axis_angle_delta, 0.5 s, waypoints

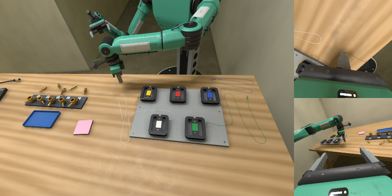R 573 -228 186, 39 91 -16, 90 -41 -14, 110. L 719 119 58, -1 2 -100, -48 -88 -2, 0. Camera 1005 723 586, -40 -55 -74, -71 70 -13

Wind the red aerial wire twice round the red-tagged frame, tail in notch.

right position: 0.0 -0.1 0.0; rotation: 0.87 0.47 0.17 0.1
left position: 5.6 4.3 1.0; rotation: -0.11 -0.08 0.99 10.1; gripper: 0.1
